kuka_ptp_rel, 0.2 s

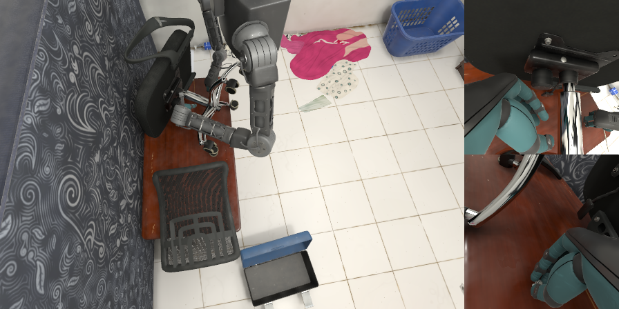R joints 2 42 -93 85 -59 -35 104, 119 -148 385, -1 2 -100, 81 58 1, 4, tips 15 35 124, 24 53 125, 7 55 125, -10 41 58. L joints 2 41 -35 115 64 -73 33, 288 93 667, -69 -38 -62, -73 42 55, 22, tips 15 -29 124, 21 -66 126, 4 -66 125, -12 -66 122. Torso joints 244. Base. Camera 322 795 1839, -12 -32 -94, -95 32 1

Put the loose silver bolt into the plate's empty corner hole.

R: PTP_REL {A1 0.05, A2 1.30, A3 0.04, A4 2.46, A5 1.39, A6 -0.56, A7 -1.75}
R: GRIP(0.0)
